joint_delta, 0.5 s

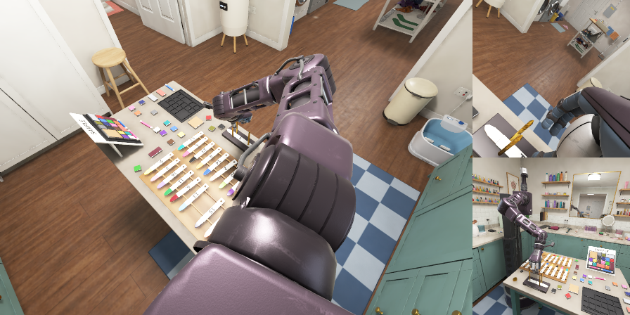R joints 16 79 -52 86 39 -69 128, 320 -577 102, 5 -4 -100, -20 -98 3, 27, tips 13 20 105, 20 58 105, 6 59 106, -8 34 52, -18 33 47. Torso joints 817. Base. Head -64 56. Camera 82 -67 706, 24 -50 -83, -90 -44 0

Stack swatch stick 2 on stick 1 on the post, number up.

R443571467647396590506499t500499500i500500500m500500500r500500503l501499502 B500500500 E500500
